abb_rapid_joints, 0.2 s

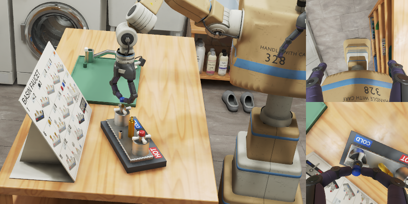R joints -31 131 8 81 -64 38 55, 361 -569 982, 0 0 -100, 64 76 0, 14, tips 0 -17 130, 0 14 131. L joints 165 -12 -120 81 -41 78 -70, 284 -8 1186, 0 0 -100, 0 -100 0, 126, tips 0 75 146, 0 -74 147. Torso joints 465. Base. Camera 1830 -333 1810, -87 -8 -48, -13 99 8
T_ROB_R: MoveAbsJ [-30.6,130.8,8.2,80.8,-63.7,37.9,55.3], vmax, fine, tool0;
T_ROB_R: g_MoveTo 14.4;
T_ROB_R: Set_thumb [0.0,-17.1,130.1];
T_ROB_R: Set_index [0.0,14.0,130.7];
T_ROB_L: MoveAbsJ [165.5,-12.4,-119.7,80.6,-41.2,77.6,-69.8], vmax, fine, tool0;
T_ROB_L: g_MoveTo 126.1;
T_ROB_L: Set_thumb [0.0,74.6,146.0];
T_ROB_L: Set_index [0.0,-74.0,146.5];
Set_torso [464.7];
Set_base [0.0,0.0,0.0];

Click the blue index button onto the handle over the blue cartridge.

T_ROB_R: MoveAbsJ [-31.1,130.8,8.4,80.7,-63.4,37.7,55.5], vmax, fine, tool0;
T_ROB_R: g_MoveTo 0.0;
T_ROB_R: Set_thumb [0.0,-7.1,125.1];
T_ROB_R: Set_index [0.0,0.0,122.7];
Set_base [-0.1,0.0,0.0];
